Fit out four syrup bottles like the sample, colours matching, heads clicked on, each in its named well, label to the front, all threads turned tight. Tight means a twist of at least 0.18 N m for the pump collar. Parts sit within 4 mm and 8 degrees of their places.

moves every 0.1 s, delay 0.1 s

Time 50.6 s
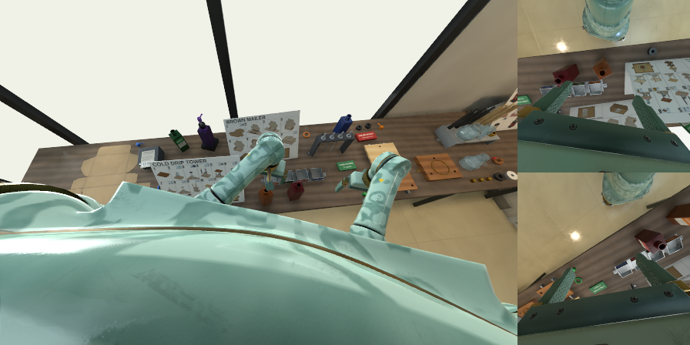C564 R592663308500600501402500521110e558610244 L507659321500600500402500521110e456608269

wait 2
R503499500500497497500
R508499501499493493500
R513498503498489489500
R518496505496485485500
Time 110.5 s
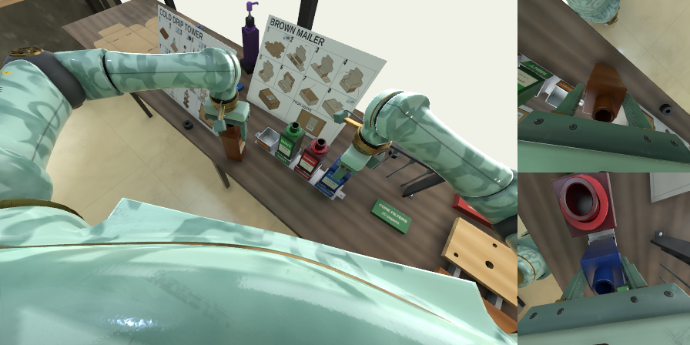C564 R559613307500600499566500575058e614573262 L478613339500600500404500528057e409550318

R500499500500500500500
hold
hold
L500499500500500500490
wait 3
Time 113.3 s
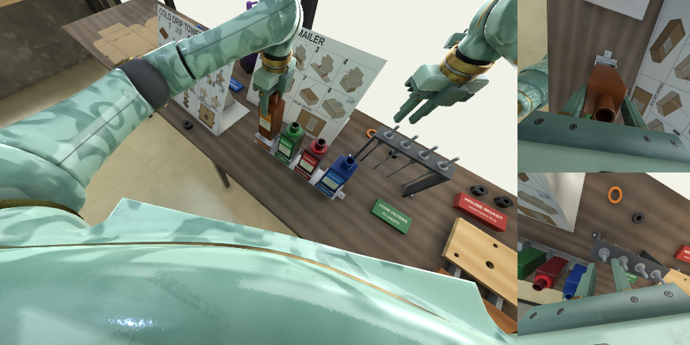C564 R594587330500600499600500491028e622548266 L509597352500600500566500575058e444556323

hold
hold
hold
R499500499500501500500
hold
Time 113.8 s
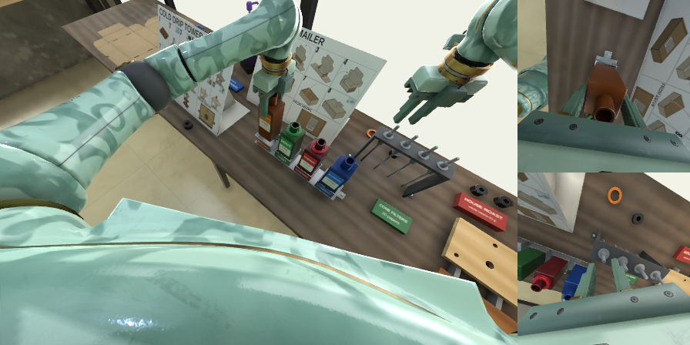C564 R594587330500600500600500491028e622548266 L508598353500600500566500575058e444557323

hold
hold
R500505500 L500503499
R501513499 L500509499
R501519499 L501512499
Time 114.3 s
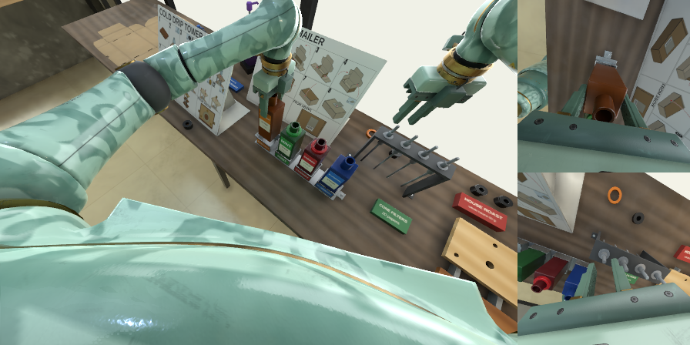C564 R594588330500600500600500491028e622549266 L508599353500600500566500575058e444558322

R500519499 L500511499501501500500
R499514499 L500515499
R499508499 L499518499
L499516499
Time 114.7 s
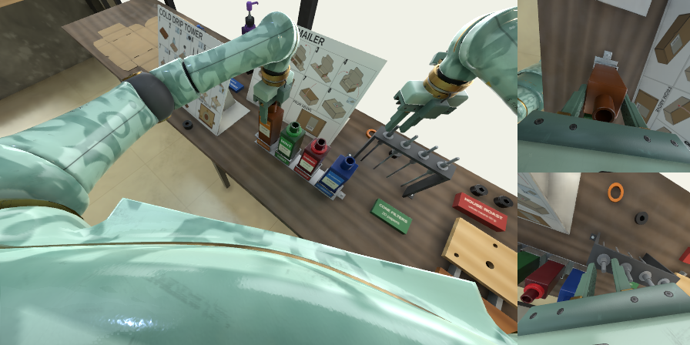C564 R594596330500600499600500491028e621554265 L509606353500600501566499575058e444563321

L500511499
R500499499500500500479 L500504499
hold
hold
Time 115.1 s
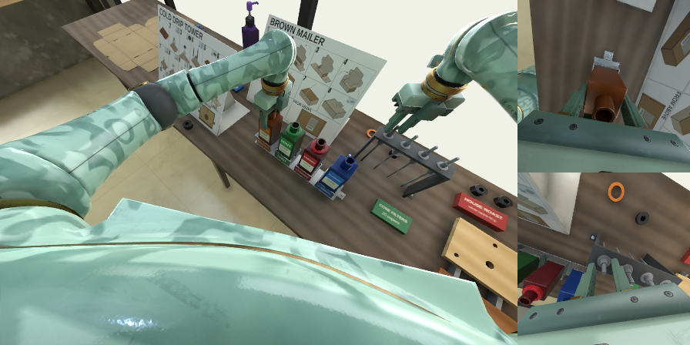C564 R594597330500600500600500491026e621554265 L509612353500600501566499575058e445566319

hold
hold
R500499499500500500497
hold
hold
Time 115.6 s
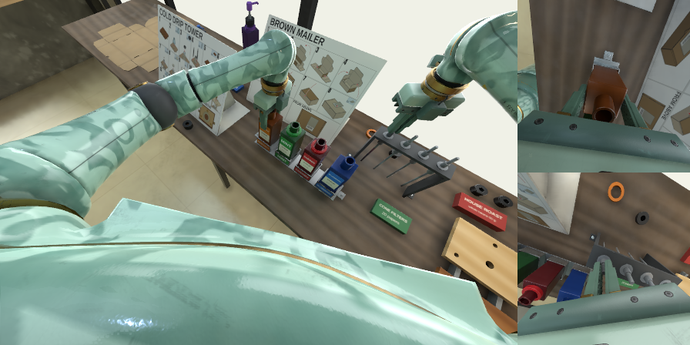C564 R594597330500600499600500491007e621554265 L509612353500600501566499575058e445566319

hold
hold
R499499499
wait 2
L500499499500500500500
hold
R500496499 L500501499500500500512
R500479499
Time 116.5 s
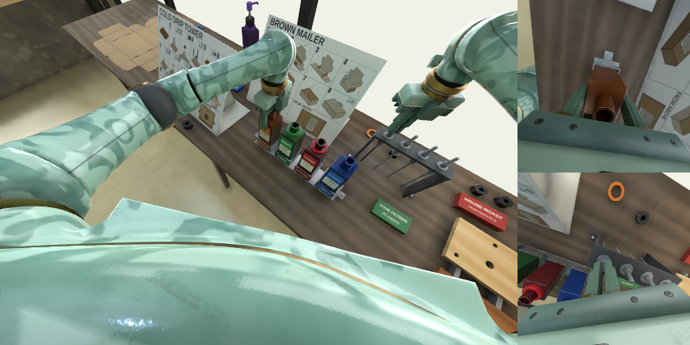C564 R594597330500600499600500491007e621554265 L509612353500600501566499575058e445566319

R500461499
R499450499 L499499499
R499447499 L499496499
R500446500 L499484500500499500500
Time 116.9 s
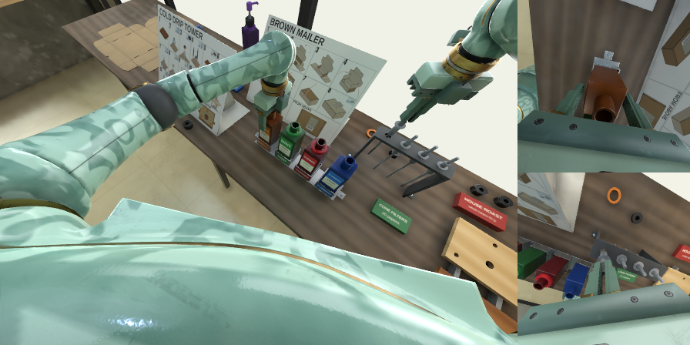C564 R594582330500600500600500491007e623545266 L509612353500600501566499575070e445566319

R500445500 L498472501500497500500
R497445500e496457503 L494474501500494500500
R492447500500502500500e493451502 L488482502500491500500
R481452501500504500500 L473486506500484500500
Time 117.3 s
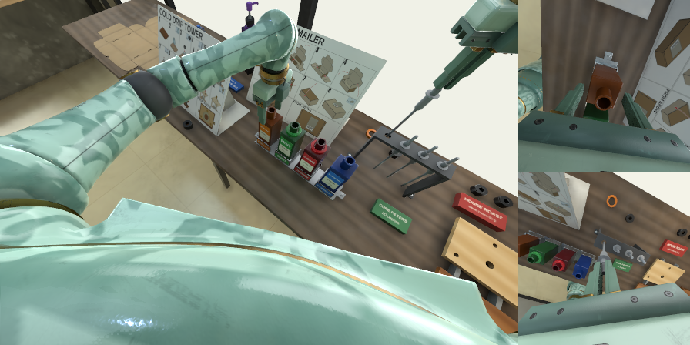C564 R593558330500600500600500491007e622527268 L507603353500600501562499578070e443561322

R469459503500504500500e482460508 L459487510500476500500
R458471504500504500500e478465511 L451490512500473500500
R451479505500504500500 L448493512499472500486
R449488505500504500500 L448496512499471500500
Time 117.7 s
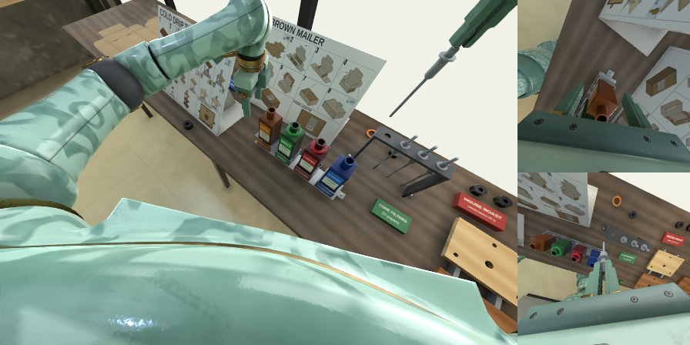C564 R581541331500600500599500484007e614509272 L491598357500600501534499594070e429556322

R447494505500505500500 L448497513500471500500e462495491
R446497505500505500500 L448499513500471500500e465497489
R446500505500504501500 L447501513500471500500e467496487
R446505505501504501500 L447504512500472500500
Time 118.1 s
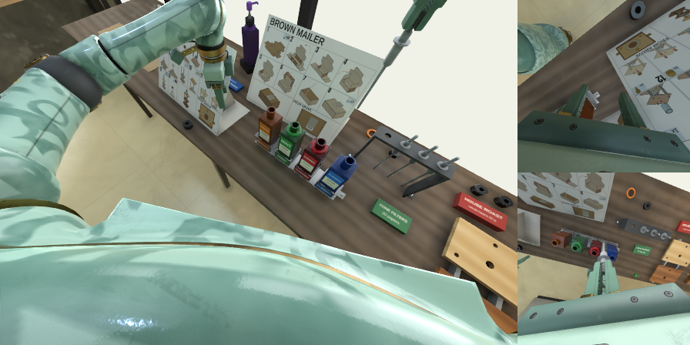C564 R555537334501600499597499477007e597501282 L465596363501600501484499599056e408552316

R448510505501504500500 L449508512500472500500
R452517505500504500500 L451513512500471500500
R459524505500504501500 L452519512500471500500
R472528502 L457528510500471500500
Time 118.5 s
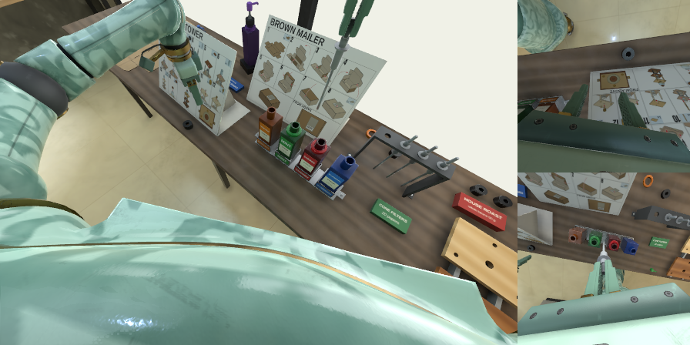C564 R532544336501600499596499470007e583503290 L443602368501600501443500582056e397553310

R486526501 L464535509500472500500
R495516500 L472542507500472500500
L480546504501475500500
R500500499 L489544502501484501500
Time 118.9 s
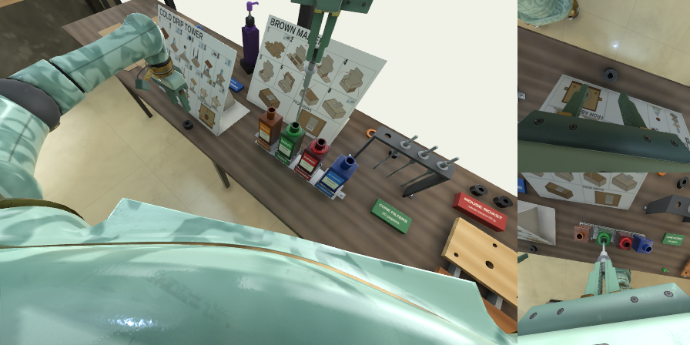C564 R526552337500600499595500469007e582508292 L428616372501600500416501554056e395557307

L495537501501492501500
R501500500500501500500 L499521500
L501507499
L501500499
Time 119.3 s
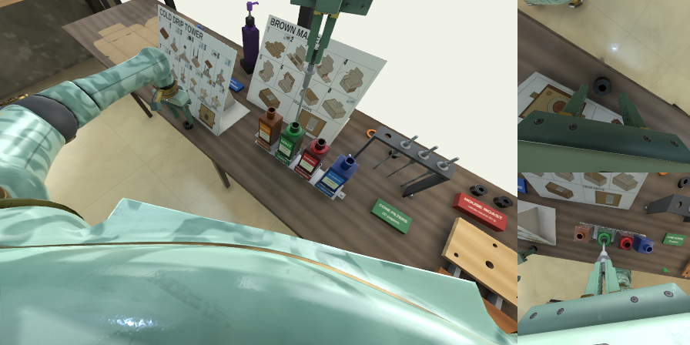C564 R526553337500600499595500469007e582508292 L425631373500600501408500539056e398563306

hold
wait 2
L501499500
hold
L501499500
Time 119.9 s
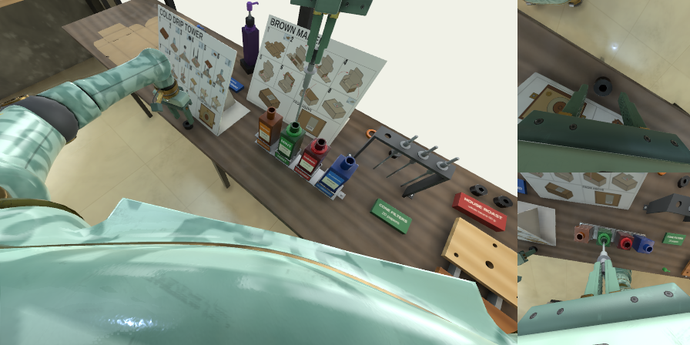C564 R526553337500600499595500469007e582508292 L425632373500600501408500540056e398563306

hold
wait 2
R501506499 L501508500499500499500
R501513500 L501516500
R501521501 L501519500
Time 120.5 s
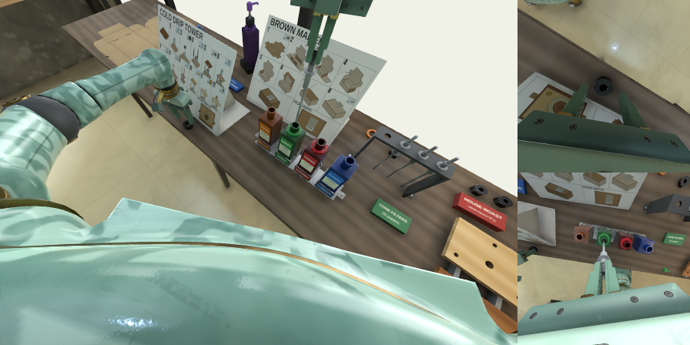C564 R527554337500600499595500469007e582509293 L425633373501600500408501540056e399564307

R500528500 L499517500
R500537499 L500513499
R501543499 L500508499
R501544499
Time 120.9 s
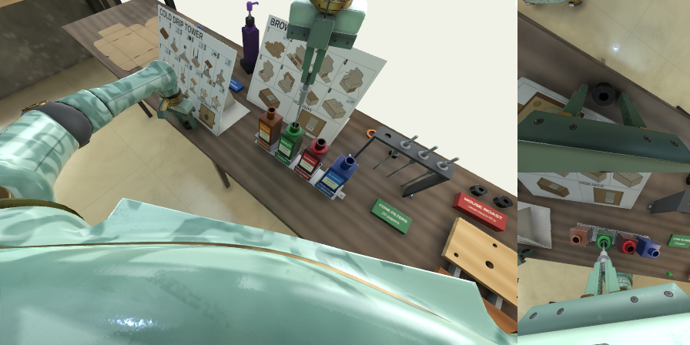C564 R527566337500600499595500469007e584517294 L426641373501600500408501540056e402567307

R500540499 L500502500500500500478
R499530500
R499519500
R500510500
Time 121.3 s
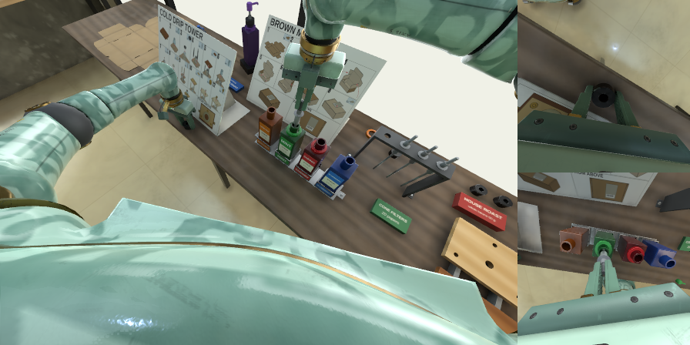C564 R527584337500600499595500469007e585528296 L425641373501600500408500539036e402567307

hold
L501501499500500500496
hold
hold
